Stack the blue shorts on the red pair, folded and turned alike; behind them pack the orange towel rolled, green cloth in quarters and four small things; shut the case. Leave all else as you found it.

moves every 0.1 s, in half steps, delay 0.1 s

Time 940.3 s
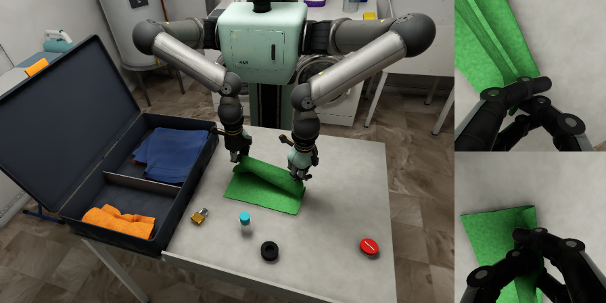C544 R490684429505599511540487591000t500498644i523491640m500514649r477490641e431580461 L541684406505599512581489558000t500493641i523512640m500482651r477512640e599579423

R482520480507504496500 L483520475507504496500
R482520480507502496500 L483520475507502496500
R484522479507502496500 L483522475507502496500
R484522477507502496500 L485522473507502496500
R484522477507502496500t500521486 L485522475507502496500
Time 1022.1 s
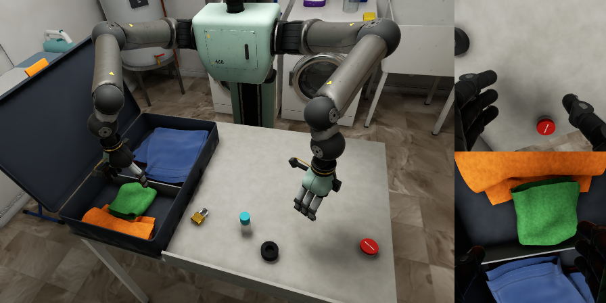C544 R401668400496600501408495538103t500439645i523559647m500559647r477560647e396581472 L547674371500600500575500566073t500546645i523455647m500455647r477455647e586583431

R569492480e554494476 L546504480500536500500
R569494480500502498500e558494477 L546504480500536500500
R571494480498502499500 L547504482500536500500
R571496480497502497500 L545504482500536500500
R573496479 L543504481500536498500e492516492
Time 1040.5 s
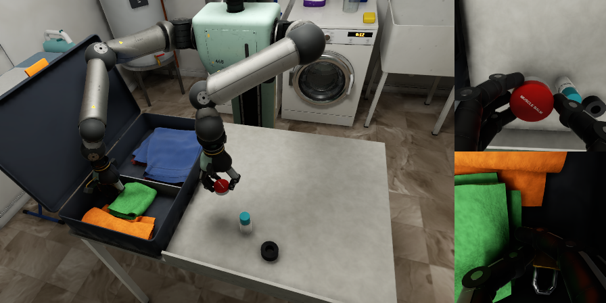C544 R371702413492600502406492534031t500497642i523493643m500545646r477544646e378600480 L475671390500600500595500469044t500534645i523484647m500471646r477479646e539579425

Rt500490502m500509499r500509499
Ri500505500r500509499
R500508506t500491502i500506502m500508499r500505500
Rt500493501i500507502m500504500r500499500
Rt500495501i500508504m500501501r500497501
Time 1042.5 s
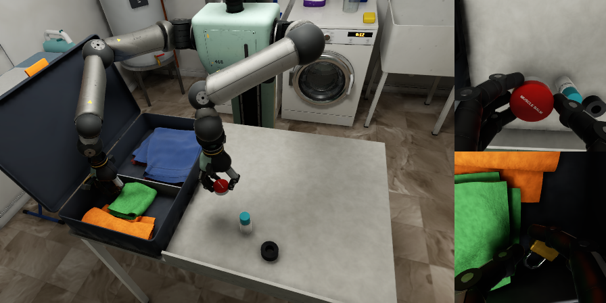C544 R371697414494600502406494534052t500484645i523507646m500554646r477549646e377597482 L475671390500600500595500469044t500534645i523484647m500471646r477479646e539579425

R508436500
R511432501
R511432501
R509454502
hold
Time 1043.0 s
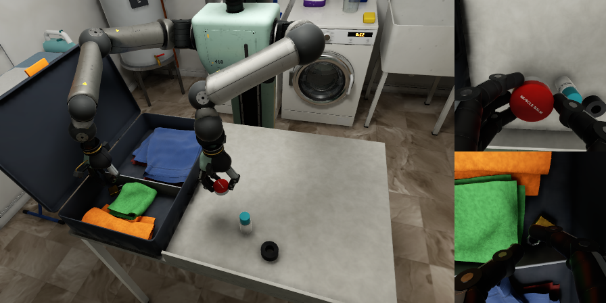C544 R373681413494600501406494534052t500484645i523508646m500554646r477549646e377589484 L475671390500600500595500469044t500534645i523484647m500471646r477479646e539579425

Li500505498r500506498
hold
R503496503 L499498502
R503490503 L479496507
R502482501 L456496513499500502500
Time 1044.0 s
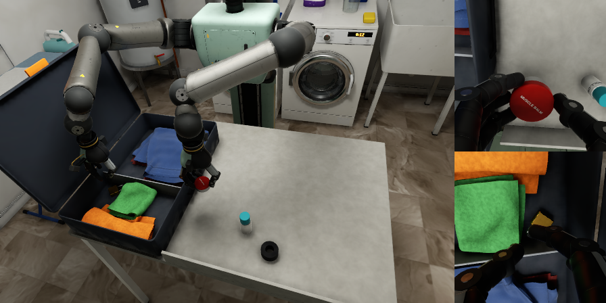C544 R373675413494600502406494534052t500484645i523508646m500554646r477549646e378585484 L458670394497600499595503469044t500534645i523485646m500471646r477479646e528581427

R503470503e515480494 L442496515497500505500
R503468503e519474493 L441498513497500505500
R502466501e517476496 L442498515499500504500
R500466502 L443498513499500504500
R500466502 L443500513498500507500
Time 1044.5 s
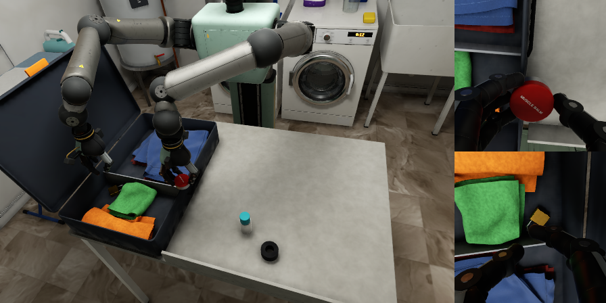C544 R373667414494600502406494534052t500484645i523508646m500554646r477549646e380579485 L441670398493600498595506469044t500534645i523485646m500471646r477479646e514582431

R502462501 L443506513
R503462503 L445514510
R501462504e521476495 L451528509499500502500
R499462504e523474494 L456538507
R500460502 L461544508
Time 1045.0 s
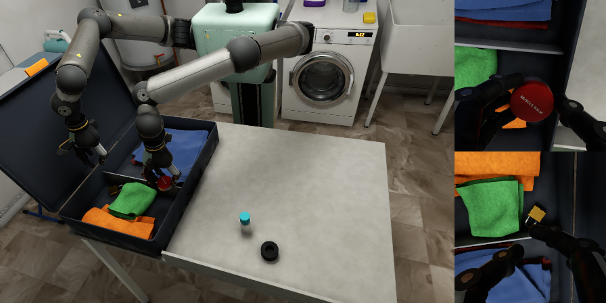C544 R372657414494600502406494534052t500484645i523508646m500554646r477549646e383574486 L426675400491600497595508469044t500534645i523485646m500471646r477479646e500588438

R500464502 L465544507499500502500
R499478502 L477548506
R501492504 L495548503
L502530501
hold
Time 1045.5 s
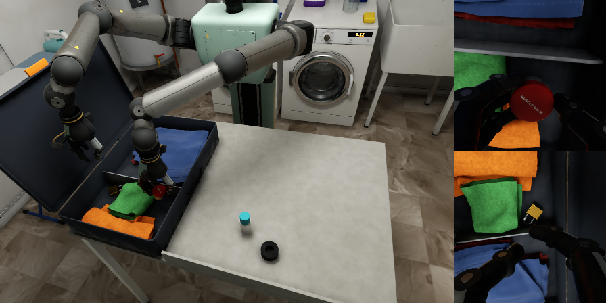C544 R371652414494600502406494534052t500484645i523508646m500554646r477549646e385570487 L419687401490599497595509469044t500534645i523485646m500471646r477479646e490599443

L505498503
hold
hold
hold
hold
L507498502
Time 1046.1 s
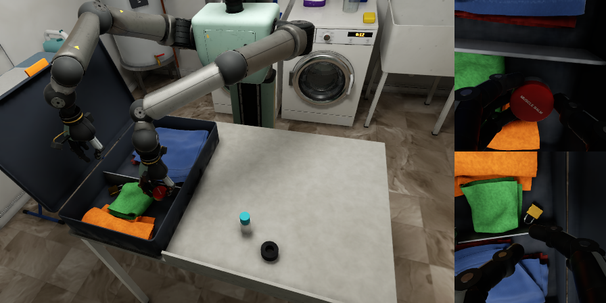C544 R372652414494600502406494534052t500484645i523508646m500554646r477549646e385570487 L419688401490599497595509469044t500534645i523485646m500471646r477479646e490600443

hold
hold
hold
L506516507
L506536509
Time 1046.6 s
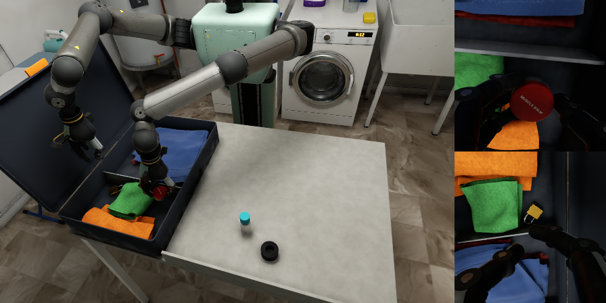C544 R372652414494600502406494534052t500484645i523508646m500554646r477549646e385570487 L419688401490599497595509469044t500534645i523485646m500471646r477479646e491600442

L506546507
L505544503
L505536503
L505530503
L502520501
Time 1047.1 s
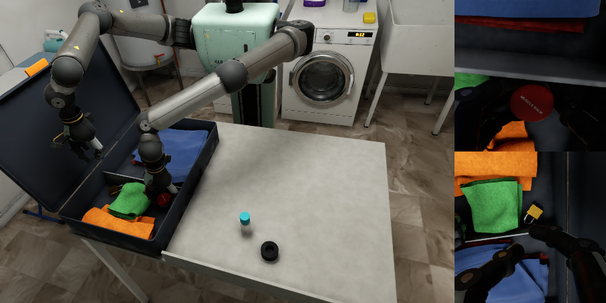C544 R372652414494600502406494534052t500484645i523508646m500554646r477549646e385570487 L420700402490599497595509469044t500534645i523485646m500471646r477479646e491607442

L503514503
L505508503
L505506503
hold
Lt500488498m500507498
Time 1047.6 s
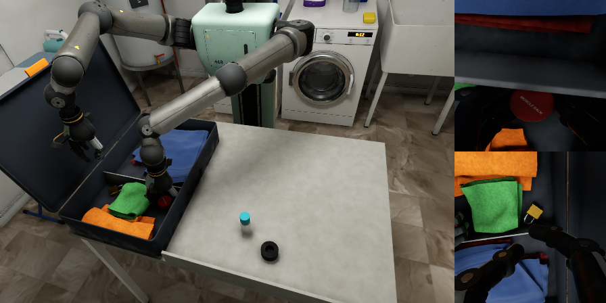C544 R372652414494600502406494534052t500484645i523508646m500554646r477549646e385570487 L420703402490599497595509469044t500534645i523485646m500471646r477479646e490610442

Lt500487498i500505498m500508498r500507498
Lt500485497i500506498m500509498r500508498
Lt500488498i500505498m500507498r500507498
Lt500496500i500502500m500502500r500502500
Lt500501500i500499500m500499500r500499500
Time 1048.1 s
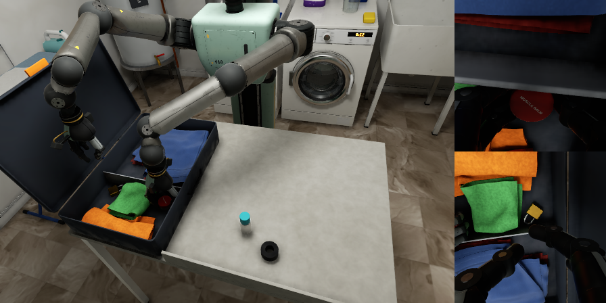C544 R372652414494600502406494534052t500484645i523508646m500554646r477549646e385570487 L420703402490599497595509469044t500533645i523485646m500471646r477479646e490610443

hold
Lt500501500i500499500m500499500r500499500
Lt500501500i500499500m500499500
Lt500503500i500496500m500497500r500497500
Lt500507500i500490500m500494500r500490500
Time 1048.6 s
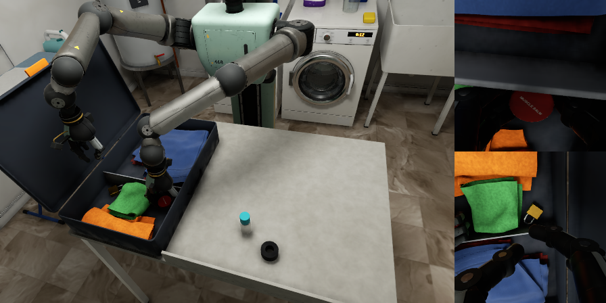C544 R372652414494600502406494534052t500484645i523508646m500554646r477549646e385570487 L420703402490599497595509469048t500536645i523483646m500469646r477477647e490610443

Lt500509499i500484500m500492500r500484499
Lt500506500i500484500m500494500r500488500
Lt500502500i500487500m500498500
Lt500499500i500493500r500498500
Lt500498500
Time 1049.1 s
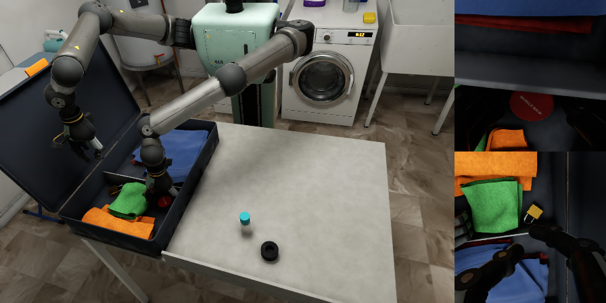C544 R372652414494600502406494534052t500484645i523508646m500554646r477549646e385570487 L420703402490599497595509469063t500543645i523465646m500462646r477463647e490610442

Lt500497500
Lt500497500
L505496503
hold
L505496503
L505492503
L505482503
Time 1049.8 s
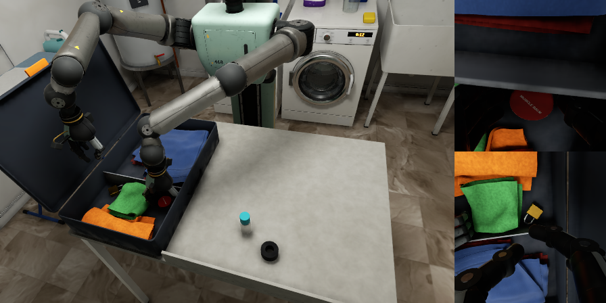C544 R372652414494600502406494534052t500484645i523508646m500554646r477549646e385570487 L420703402490599497595509469059t500540645i523463646m500462646r477462647e490610442

L504472501
L504460501
L505450503
L507438502501500498500e494464508
L507438502
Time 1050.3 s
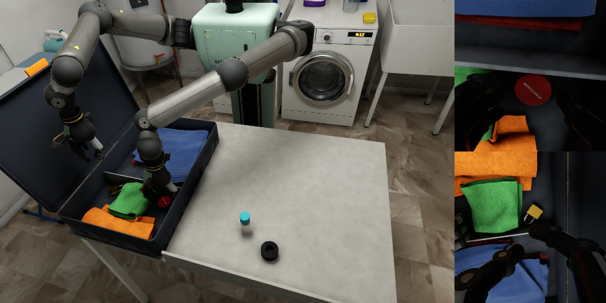C544 R372652414494600502406494534052t500484645i523508646m500554646r477549646e385570487 L420695401490599497595509469059t500540645i523463646m500462646r477462647e491604442

L505456503
hold
hold
hold
hold
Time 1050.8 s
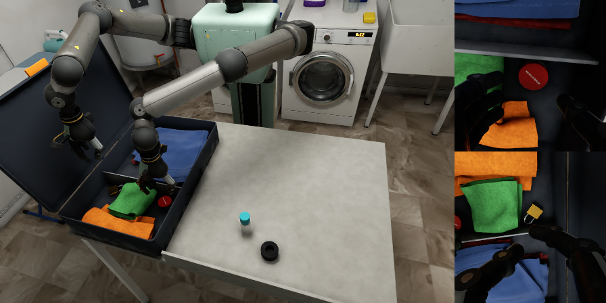C544 R372652414494600502406494534052t500484645i523508646m500554646r477549646e385570487 L420686401491600497595508469059t500540645i523463646m500462646r477462647e491598443

L508464500500498500500t500502500i500498500m500498500r500498500
L514434497500494500500t500505500i500494500m500495500r500495500
L526430489500488500500t500507500i500492500m500493500r500493500
L544444485502482500500
L560462476502476501500
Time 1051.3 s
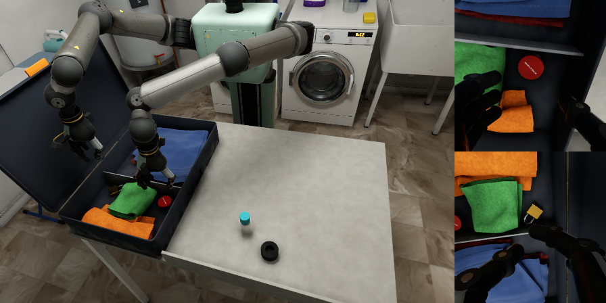C544 R372652414494600502406494534052t500484645i523508646m500554646r477549646e385570487 L422676400491600497596508474066t500543645i523458646m500459646r477458647e493592442

L571476471502474501500
L577484470502476501500e565480463
L577488470502478501500e562478469
L577492470502478500500e559484474
L573494471502478500500
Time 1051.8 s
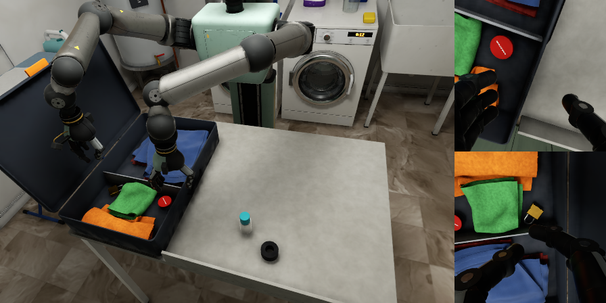C544 R372652414494600502406494534052t500484645i523508646m500554646r477549646e385570487 L440669391490599497599509496072t500546645i523455646m500456646r477455647e511585432

L576496468502476501500
L576500468502474501500
L576502466502474501500
L574502466503474503500
L576502466501472504500
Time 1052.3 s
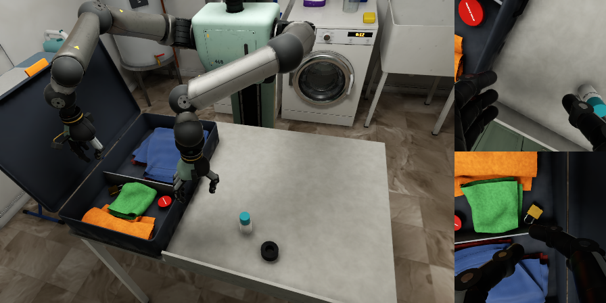C544 R372652414494600502406494534052t500484645i523508646m500554646r477549646e385570487 L459669382490599497598510518073t500546645i523455646m500456646r477455647e528584425

L574504468502472501500
L574504466502474501500e544506493
L572506467502474501500e542506495
L572508467502472501500e542510495
L574510466502472501500
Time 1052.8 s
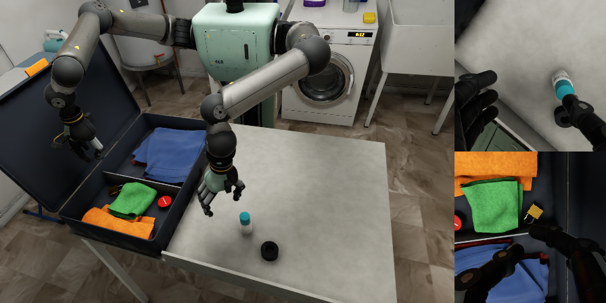C544 R372652414494600502406494534052t500484645i523508646m500554646r477549646e385570487 L479670372489599496590512542073t500546645i523455646m500456646r477455647e544586422

L574512466502472501500
L572516467502472501500
L566524467500474502500
L562534468500478502500
L557544471502478501500
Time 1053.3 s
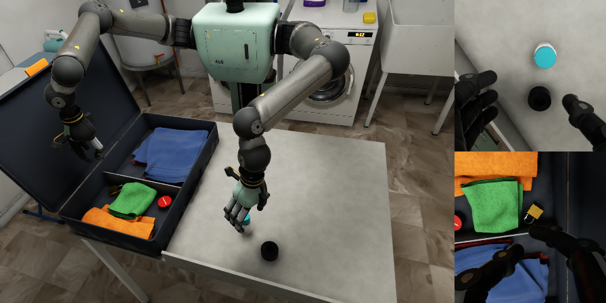C544 R372652414494600502406494534052t500484645i523508646m500554646r477549646e385570487 L498675363488599495576512564073t500546645i523455646m500456646r477455647e555590421

L551550474502480501500
L549556473502480500500
L545554474502482500500
L528534487500488500500
hold
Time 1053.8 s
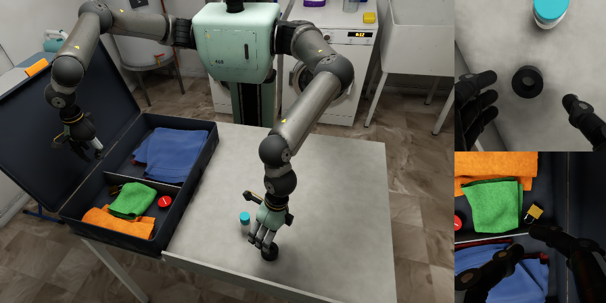C544 R372652414494600502406494534052t500484645i523508646m500554646r477549646e385570487 L511689354489599496562510578073t500546645i523455646m500456646r477455647e558600420

L501496504
hold
hold
hold
L499500502
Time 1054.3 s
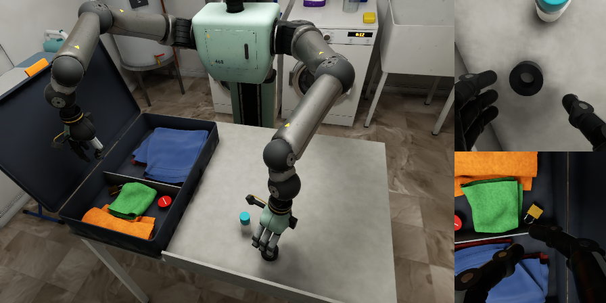C544 R372652414494600502406494534052t500484645i523508646m500554646r477549646e385570487 L513690354488599495560511579073t500546645i523455646m500456646r477455647e559601420

L497500503
L497498503
hold
hold
L500518498
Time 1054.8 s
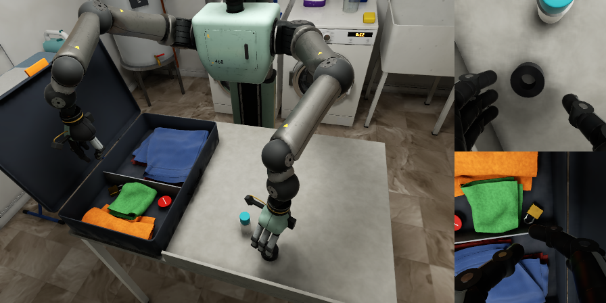C544 R372652414494600502406494534052t500484645i523508646m500554646r477549646e385570487 L512691354488599495560511579073t500546645i523455646m500456646r477455647e558601419

L496536493
L495546495
L495544497e474524496
L500536500
L500528502
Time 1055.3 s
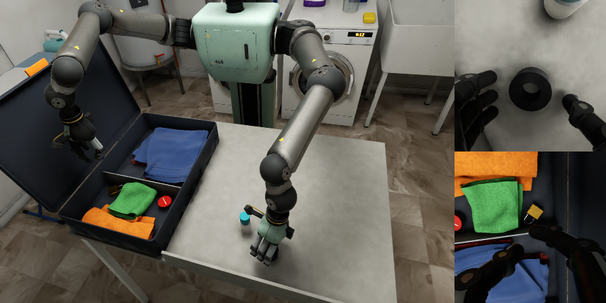C544 R372652414494600502406494534052t500484645i523508646m500554646r477549646e385570487 L511701352489599495561511579073t500546645i523455646m500456646r477455647e554606419

L501522504
L500516502
L500508502
L501502504
hold
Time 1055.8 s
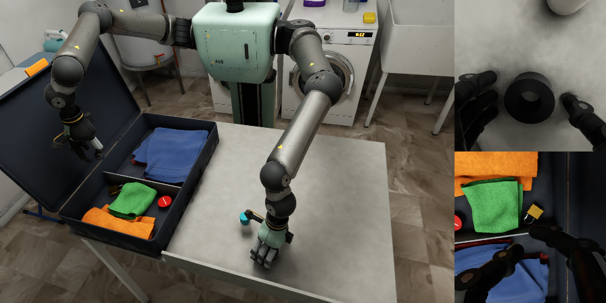C544 R372652414494600502406494534052t500484645i523508646m500554646r477549646e385569487 L511706352489599495560511579073t500546645i523455646m500456646r477455647e553609419

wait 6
Lt500496500i500504500m500504500r500504500
Lt500495500i500505500m500505500r500505500
L503498503t500495500i500505500m500505500r500505500
Lt500495500i500505500m500505500r500505500
L501498504t500495500i500505500m500505500r500505500
Lt500495500i500505500m500505500r500505500
